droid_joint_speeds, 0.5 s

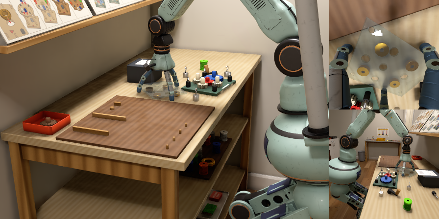R joints 14 24 104 4 40 30, 447 -121 14, 0 0 -100, 68 -74 0, 142, tips 0 -84 146, 78 45 142, -79 45 142. Torso joints 155. Base. Camera -100 1387 554, 32 -88 -36, -94 -33 -1

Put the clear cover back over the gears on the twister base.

[0.00, 0.00, 0.00, 0.00, 0.00, 0.00, 0.23, 0.000, 0.034, 0.008, -0.050, -0.029, 0.018, 0.057, -0.033, 0.020, 0.000, 0.000, 0.000, 0.000]
